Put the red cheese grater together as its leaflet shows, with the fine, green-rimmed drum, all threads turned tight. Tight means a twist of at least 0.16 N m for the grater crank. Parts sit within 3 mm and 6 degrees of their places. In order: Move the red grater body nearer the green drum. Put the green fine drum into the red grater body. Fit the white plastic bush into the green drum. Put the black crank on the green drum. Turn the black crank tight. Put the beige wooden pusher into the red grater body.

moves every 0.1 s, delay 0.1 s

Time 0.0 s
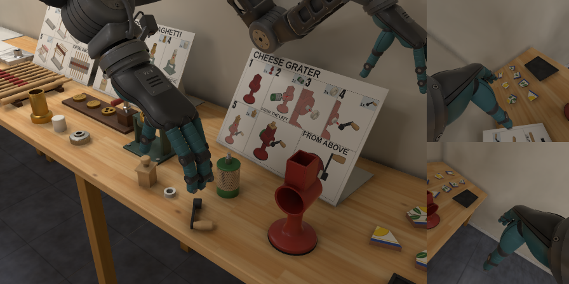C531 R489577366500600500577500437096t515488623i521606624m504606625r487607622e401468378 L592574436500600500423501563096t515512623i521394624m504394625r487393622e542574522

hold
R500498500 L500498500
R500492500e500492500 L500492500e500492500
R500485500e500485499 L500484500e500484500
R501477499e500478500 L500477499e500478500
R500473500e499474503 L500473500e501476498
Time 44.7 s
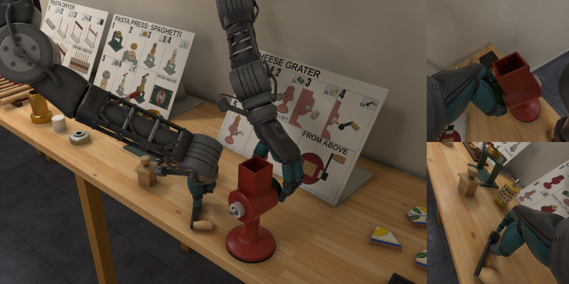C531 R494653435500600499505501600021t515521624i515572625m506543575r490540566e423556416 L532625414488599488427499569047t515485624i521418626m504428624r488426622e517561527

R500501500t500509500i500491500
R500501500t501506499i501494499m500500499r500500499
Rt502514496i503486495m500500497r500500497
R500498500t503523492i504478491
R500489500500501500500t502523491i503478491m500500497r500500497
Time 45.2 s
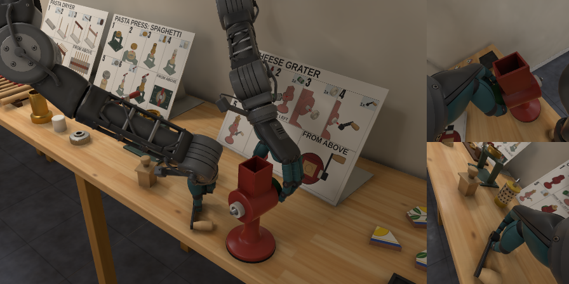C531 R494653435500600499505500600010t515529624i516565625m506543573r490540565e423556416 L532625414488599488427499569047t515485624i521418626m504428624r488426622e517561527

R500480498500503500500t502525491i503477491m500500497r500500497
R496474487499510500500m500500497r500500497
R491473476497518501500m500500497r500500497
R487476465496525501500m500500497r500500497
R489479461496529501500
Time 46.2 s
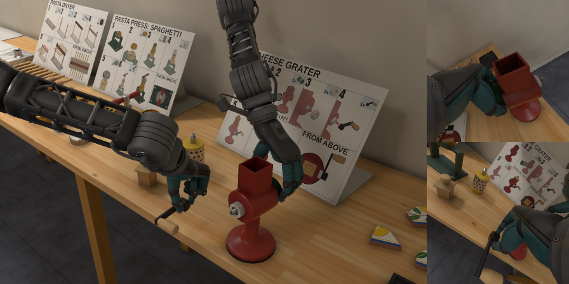C531 R487635412494600493565509576009t515530624i516564625m507544565r490541557e396551407 L532625414487598488427499569047t515485624i521418626m504428624r488426622e517561527

R499493474497530504500
R501493476498530504500
R502493477498530504500
R504493479498530504500t504524492r500501500
R504494480499530504500
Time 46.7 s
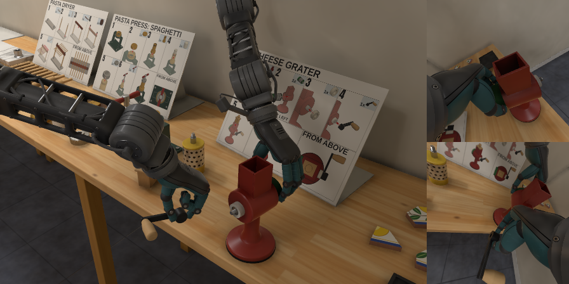C531 R487631399483598495593518532009t514530624i517564625m507544563r490542556e390551408 L532625414487598488427499569047t515485624i521418626m504428624r488426622e517561527

R506494482500530504500
R507495482500530504500
R510495484500530505500t505524491
R511495485501530505500
R515494488501530504500
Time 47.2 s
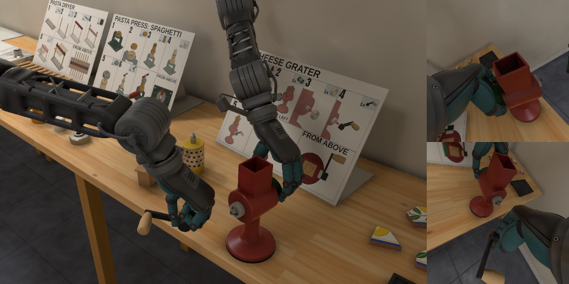C531 R490629390476597506595525480009t515530624i517564625m507544563r490543556e394555414 L532625414488599488427499569047t515485624i521418626m504428624r488426622e517561527

R518495491501530504500
R524495497502529504500
R528495502502527503500
R525497509502520503500
R519499511501512502500
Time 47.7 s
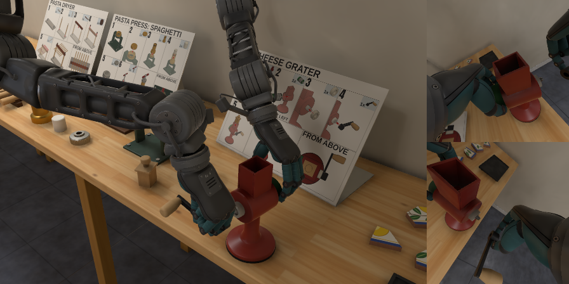C531 R500626387476595522571532437009t516530624i517564625m507544563r490543556e409559421 L532625414488599488427499569047t515485624i521418626m504428624r488426622e517561527

R510500507500505501500
R504500503
hold
hold
R504499503499500501500
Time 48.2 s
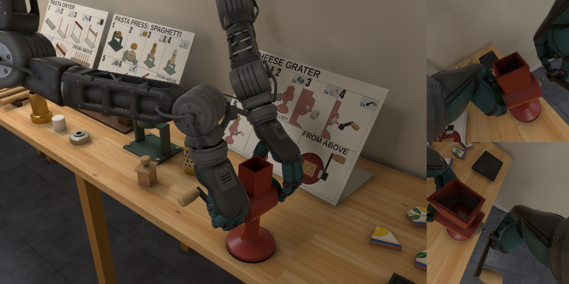C531 R505626390477594525563534430009t516530624i517564625m507544563r490543556e415560423 L532625414488599488427499569047t515485624i521418626m504428624r488426622e517561527

R507499505498501502500
R509499507498501502500e509498498
R507500505e506497494
R506499503499500501500e504497492
R506499504e504498494
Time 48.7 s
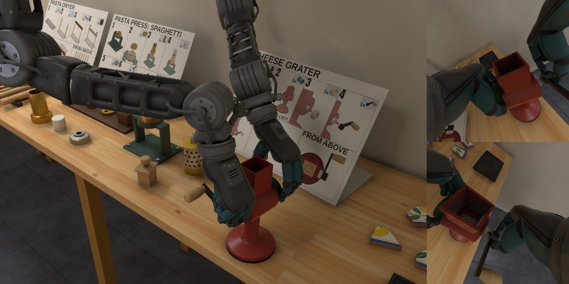C531 R508625393475594523561534428009t516530624i517564625m507544563r490543556e418559423 L532625414488599488427499569047t515485624i521418626m504428624r488426622e517561527

R504500504501500501500e504498496
R504500502502500501500e505498497
R504500501505500504500e510496491
R504500501508500507500e515492485
R504501498511500510500e524489485
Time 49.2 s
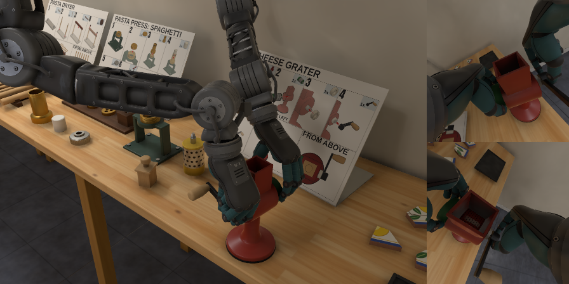C531 R510625394472593525560537429009t516530624i517564625m507544563r490543556e420558420 L532625414488599488427499569047t514485624i520418626m504428624r488426622e517561527

R503502498514500512500
R503501498514500512500
R503501499512500510500t505524491
hold
R502500500503500502500
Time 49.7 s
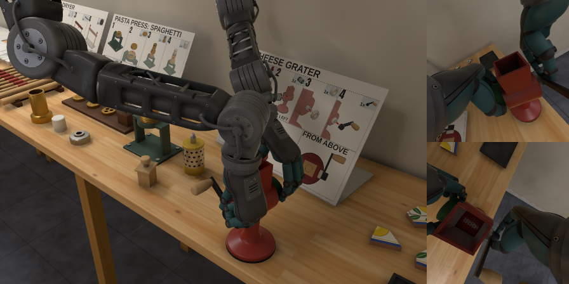C531 R510626393456579543550562439009t516530624i517564625m507544563r490543556e434552414 L532625414488599488427499569047t514485624i520418626m504428624r488426622e517561527

hold
hold
hold
R501499500t502513497i500488497
R498499499500500499500t500499500i500499500
R490499492500500497500t500498500i500502500
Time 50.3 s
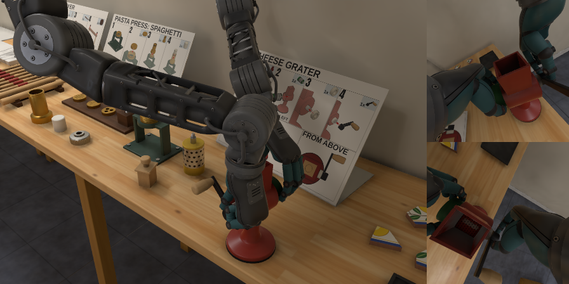C531 R510626393455577545549564441010t516530624i516564625m507544563r490543556e436552414 L532625414488599488427499569047t514485624i520418626m504428624r488426622e517561527

R480500485499501493500t500496500i501504500
R472499482499502486500t500489500i501510500m500499503r500499502
R470498487499502479500t499482500i499517500m500500506r500498506
R474497492499502475500i499514500m500499507r500497507
R480498497500502473500m500500506r500498506
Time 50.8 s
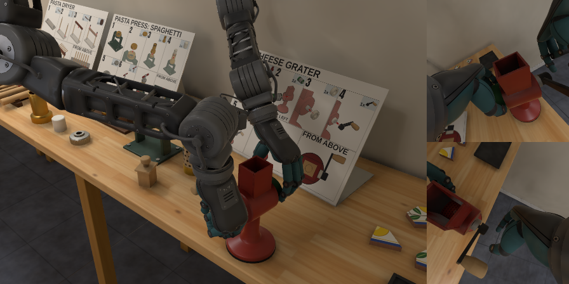C531 R501625388471584545559553439026t516518624i517576626m507544566r490542558e418556414 L532625414487598488427499569047t514485624i521418626m504428624r488426622e517561527

R486498501500502473500i499503500m500500505r500499504
R488498504500503473500
R490498506501503472500r500500502
R491499506502503472500 Lt504481497i499516497
R493500507502503472500
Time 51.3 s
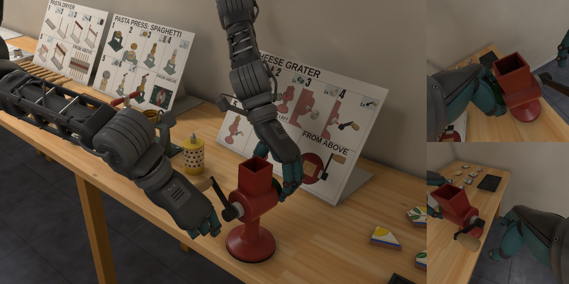C531 R495624389514588546575521437039t515509624i515584625m507544573r490540565e392558423 L532625414487598488427499569047t514485624i521418626m504428624r488426622e517561527

R495501508502503472500e481499519
R496502509502503473500e494505529
R497502510503503474500m499500501e507510536
R500501513503503473500
R502501515503503473500e526511535
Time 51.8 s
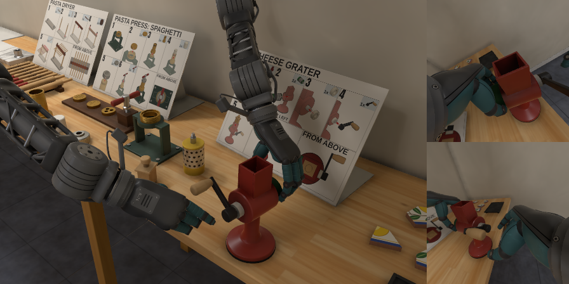C531 R494624393555569548574488433039t515509624i515584625m506544574r490540566e385559435 L532625414487598488428499569047t515485624i521418625m504428624r488426622e517561527

R506500516502502476500e525508523
R508499513502502482500e521505512
R507492507501501490500e507502503
R505485502e492498496
R504478496e484497493
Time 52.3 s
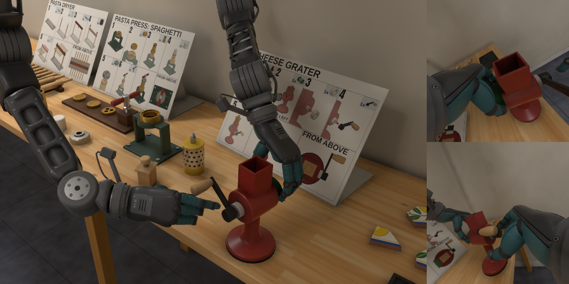C531 R497622399577543547562466430040t515509624i515584625m506544574r490540566e394563446 L532625414488599488428499569047t515485624i521418625m504428624r488426622e517561527

R507474492e486497492
R515468484498501502500e490497486
R523465475496502504500e494496476
R534471462494503506500e507496463
R542484454493504508500e523497455
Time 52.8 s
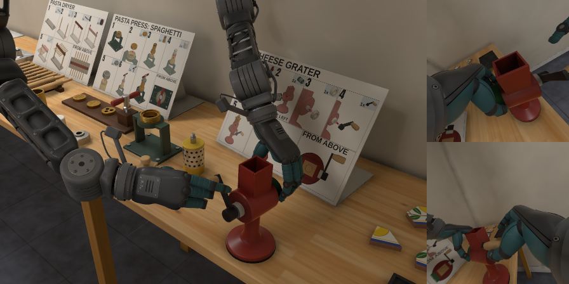C531 R503608393576547545563466430040t515509624i515584625m506544574r490540566e388561440 L532625414487599488428499569047t515485624i520418625m504428624r488426622e517561527

R544506451492505508500e540498459
R540528455492505509500e553499471
R528546469494504507500e558500487
R517555481495503505500e558499497
R502557497498501503500
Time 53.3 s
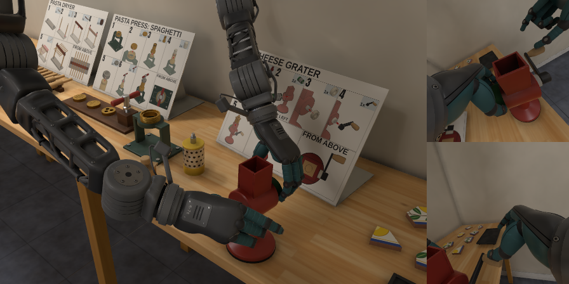C531 R523614371572561533562465430040t515509624i515584625m506544574r490540566e409560423 L532625414488599488428499569047t515485624i520418625m504428624r488426622e517561527

R493552510500500501500
R484547518501499499500
R474539530504498496500
R464529541506497494500
R459514544507497493500
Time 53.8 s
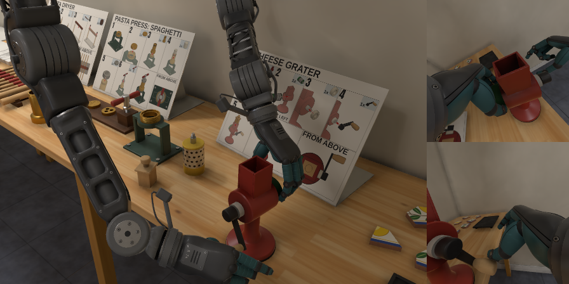C531 R519639376572560534562465430039t515510624i515584625m506544574r490540566e427558423 L532625414488599488428499569047t515485624i520418625m504428624r488426622e517561527

R464496540506497493500
R469481534506496493500e451511538
R474467528505496494500e447506535
R480454521505497494500e446500531
R492442510t500499501e449495519
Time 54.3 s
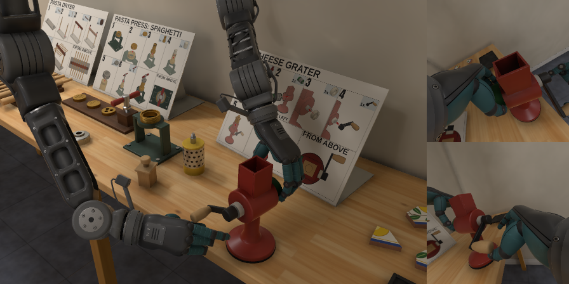C531 R501636396576548545563466430039t515510624i515584625m506544574r490540566e406564440 L532625414487599488428499569047t515485624i520418625m504428624r488426622e517561527

R504436498e457492503
R519438480499501501500e473492483 Lt502481497i500516498
R532450466496502504500t501501500
R542470455493503507500
R546493450492505508500
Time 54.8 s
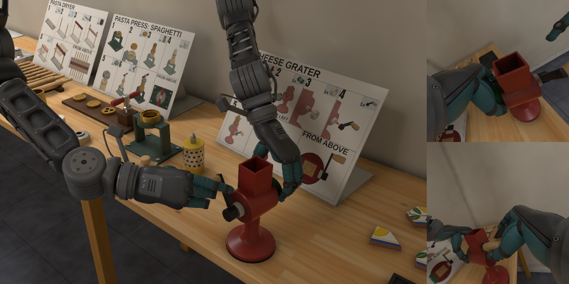C531 R505607392576548545563466430041t514508625i515584625m506544574r490540566e389561438 L532625414487599488427499569047t515485624i521418625m504428624r488426622e517561527

R542518453492505509500t501501499
R535540460493505508500
R522552475495503506500t500501500e556499489
R509556492497502504500t499500500e549497496
R497555502498501502500e542495498
